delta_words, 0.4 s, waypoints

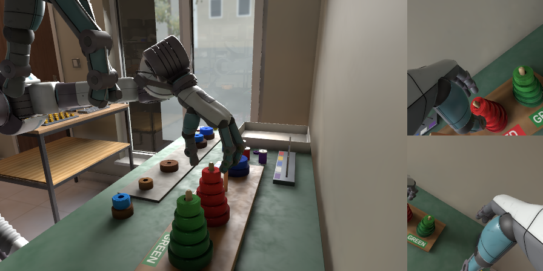R -174 32 315, 0 100 0, 94 0 -33, 119, tips 21 -14 152, 30 130 154, 6 130 155. L 12 229 555, 0 100 0, -90 0 43, 56, tips 21 -19 153, 30 -94 155, 5 -96 155. Base. Camera 1246, 0 29 96, 100 1 0

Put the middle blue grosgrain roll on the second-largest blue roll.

R right 0t500500500 L up 30 away 89 ccw 4 open 32t500517500i499481500m500483500 B500500500
